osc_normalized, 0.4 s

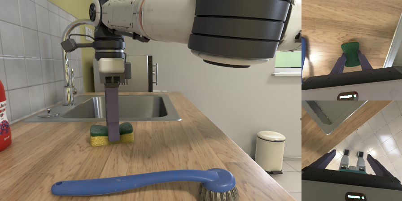R 366 68 1104, 0 0 -100, 0 -100 0, 128. L 433 494 931, 0 1 -100, 86 -51 0, 48. Camera 50 750 1085, 70 -70 -18, -71 -71 -1

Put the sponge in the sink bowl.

[-0.001, 0.000, 0.000, 0.000, 0.000, 0.000, -1.00, 0.033, 0.063, 0.001, 0.000, 0.000, 0.000, 0.28]
